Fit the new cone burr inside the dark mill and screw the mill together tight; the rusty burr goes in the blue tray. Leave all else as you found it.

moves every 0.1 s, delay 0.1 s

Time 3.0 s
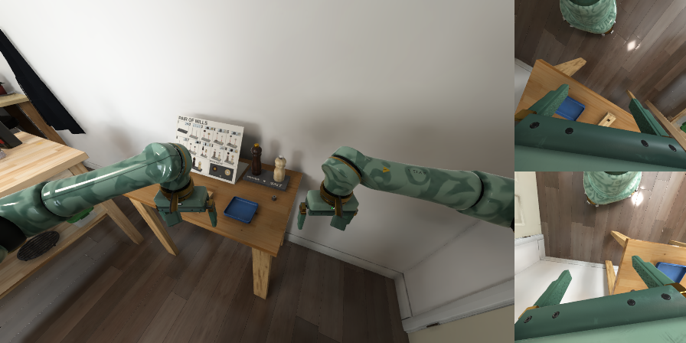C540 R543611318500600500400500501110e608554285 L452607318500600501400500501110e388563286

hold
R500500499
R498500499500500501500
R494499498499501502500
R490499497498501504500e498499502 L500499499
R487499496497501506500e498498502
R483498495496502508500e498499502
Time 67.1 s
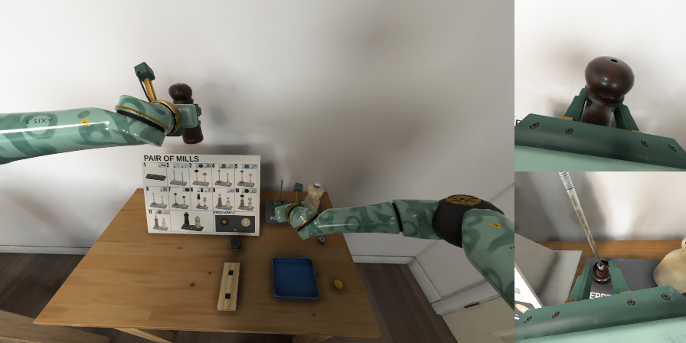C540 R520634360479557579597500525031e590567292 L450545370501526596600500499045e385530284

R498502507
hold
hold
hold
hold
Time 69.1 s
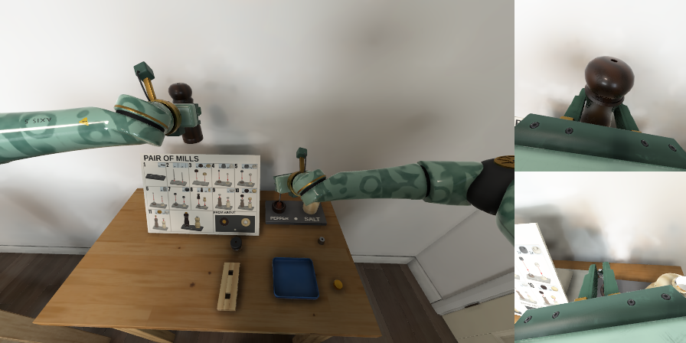C540 R519602363479557579597500526011e594548295 L450545370501526597600500499045e384530284

R500467499
R500478497500501500500
R501493493500503500500
R502507490500504500500
R503523484500505500500
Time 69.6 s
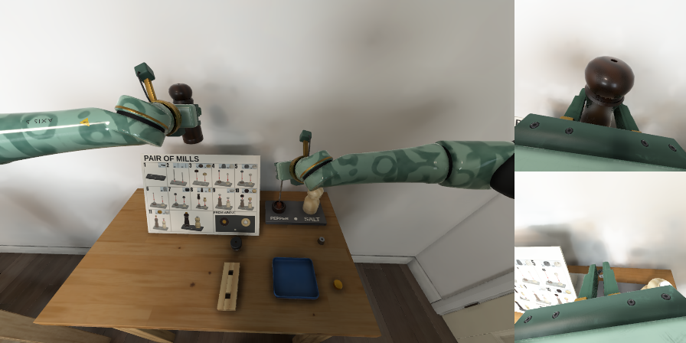C540 R519591361481558580597500523011e595539294 L450545370501526596600500499045e384530284

R504537477501508500500
R504546471501510500500
R504550469500511500500
R505552469500511500500e487541500
R506553470500512500500e485543497
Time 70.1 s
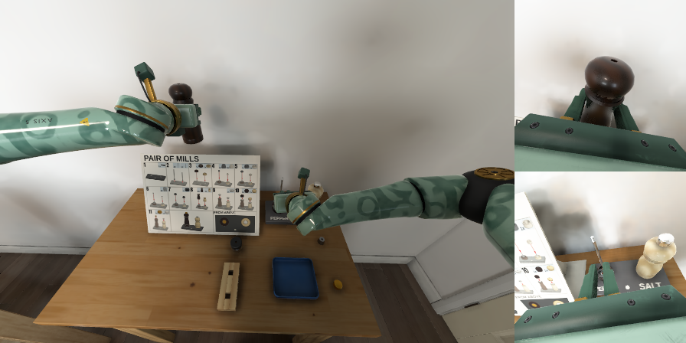C540 R522613348494558581600500507011e593554295 L450545370501526596600500499045e384530284

R505551475500511500500e484541495
R503546484501508500500e484535494
R501542492500505499500
R501539497500503500500
R500531498
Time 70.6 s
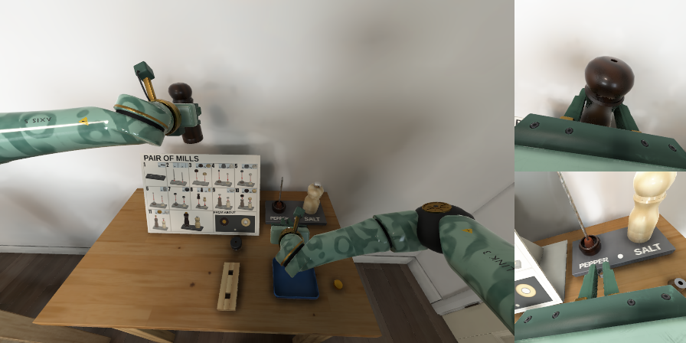C540 R523638339507557582600500492011e585573292 L450545370501526596600500499045e384530284

R500522498500500500500
R501513499
hold
hold
hold
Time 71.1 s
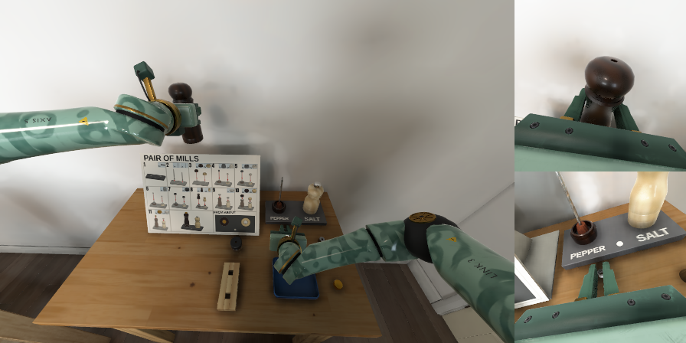C540 R524647339508557582600500491011e581578291 L450545370501526597600500499045e384530284

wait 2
R500501500
R500503499
R500503499
R500499499
hold
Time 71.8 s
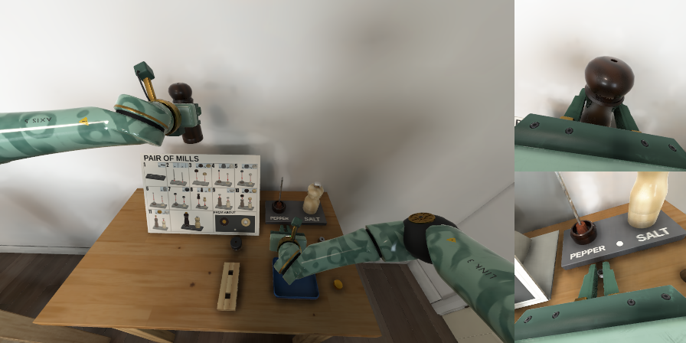C540 R524647340508557582600500491011e581579291 L450545370501526597600500499045e384530284

hold
hold
hold
hold
R500500500500500500519
hold
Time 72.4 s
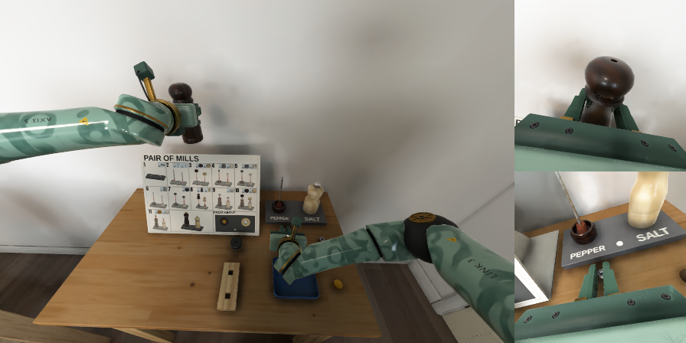C540 R524647339508557582600500491011e581579291 L450545370501526597600500499045e384530284

hold
hold
R499498497
R498493487
R498487478
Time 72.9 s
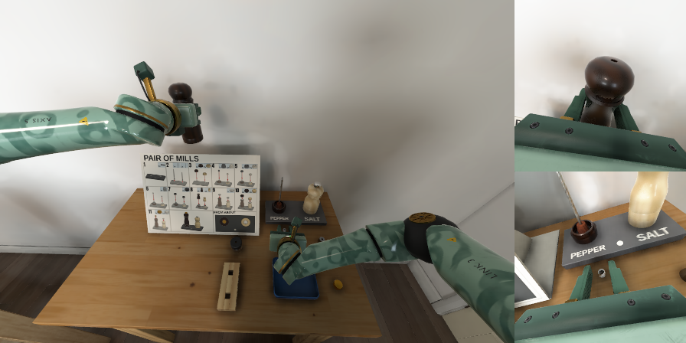C540 R523647338508557582600500491030e581579291 L450545370501526596600500499045e384530284

R499486480500499500500
R499488489500497500500
R499489504500493500500
R500489517500488500500
R501487533500481500500
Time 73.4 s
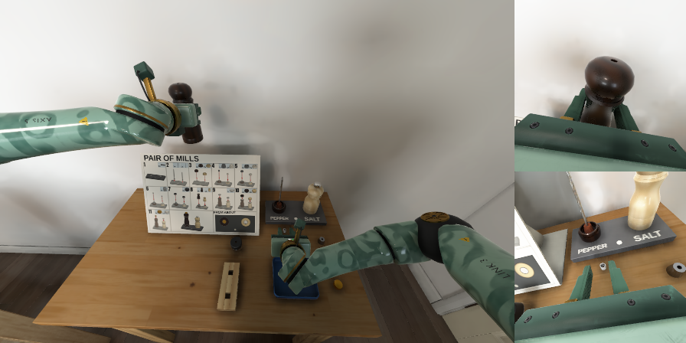C540 R523640334501558582600500499030e586577290 L450545370501526597600500499045e384530284

R501484543500477500500e515452512
R501484540500478500500e512457509
R501487531500482500500e511473502
R501493517499490500500e508488499
Re504496499
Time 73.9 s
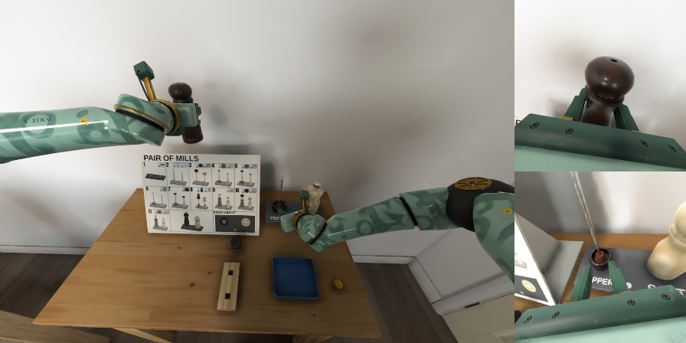C540 R523634352474557578595499533030e592558294 L450545370501526597600500499045e384530284

R500499500500499501500
hold
hold
R496503509500500500497
R493506518500500500497
